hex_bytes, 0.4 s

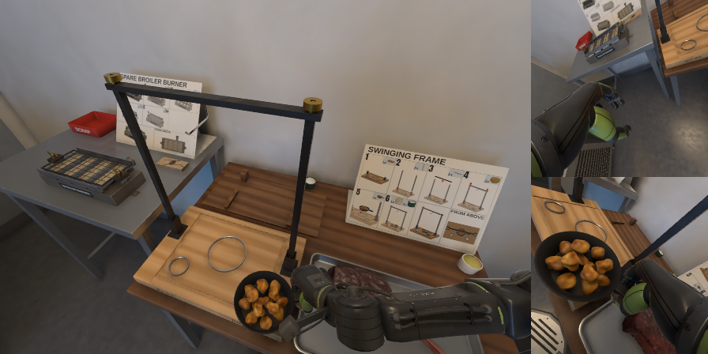R 80 571 219, -9 100 3, -27 -5 96, 0, tips 18 37 122, 19 46 116, 5 41 109, -10 31 72, -20 34 83. L -578 409 74, 1 100 -1, 9 -2 -100, 42, tips 15 -18 124, 24 -75 125, 7 -76 125, -10 -40 66, -22 -39 60. Base. Head 0 41. Camera 1433, 0 65 76, 100 0 0

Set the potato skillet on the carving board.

C3C9F083B7D87DFA44FFF8008008008008008008008008008008008008008008007FA7FD8048008008008EB800800800800800800800800800800800800800800800800800800800800
